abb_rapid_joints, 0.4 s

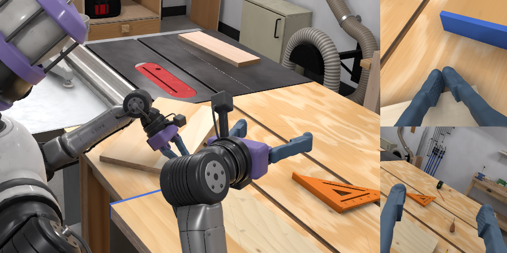R joints 41 57 15 140 -111 75 21, 420 -292 370, 91 40 -7, 40 -91 13, 100. L joints 33 28 -15 103 -122 84 -22, 574 197 20, 45 -54 -71, -77 -64 0, 0. Torso joints 166. Camera -127 -932 784, 47 76 -44, 86 -50 5
T_ROB_R: MoveAbsJ [40.8,56.7,14.6,139.9,-111.1,74.9,21.3], vmax, fine, tool0;
T_ROB_R: g_MoveTo 100.0;
T_ROB_L: MoveAbsJ [33.0,27.5,-15.4,102.6,-122.4,83.8,-21.5], vmax, fine, tool0;
T_ROB_L: g_MoveTo 0.0;
Set_torso [166.4];

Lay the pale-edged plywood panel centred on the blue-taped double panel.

T_ROB_R: MoveAbsJ [40.8,56.7,14.6,140.0,-111.1,74.9,21.3], vmax, fine, tool0;
T_ROB_L: MoveAbsJ [23.6,32.7,-12.2,119.1,-119.1,89.4,-15.6], vmax, fine, tool0;
